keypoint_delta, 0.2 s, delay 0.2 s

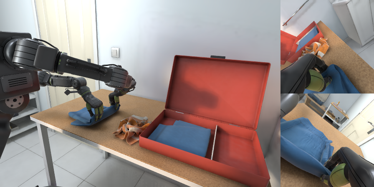R -164 454 1019, -7 100 3, -84 -7 53, 9, tips 15 28 125, 21 52 126, 4 52 127, -13 51 121, -28 55 109. L -246 450 843, 6 100 -3, -88 7 47, 2, tips 15 -42 123, 21 -59 126, 4 -59 125, -13 -55 122, -27 -55 110. Base. Camera 501, 1 33 95, 100 -4 0

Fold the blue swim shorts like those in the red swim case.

R502498503492500505508501496t500512497i500495498m501496497r500496500l500494500 L500500500504499497496500502t503477489i499517493m500508497r501505498l500500500 B500500500
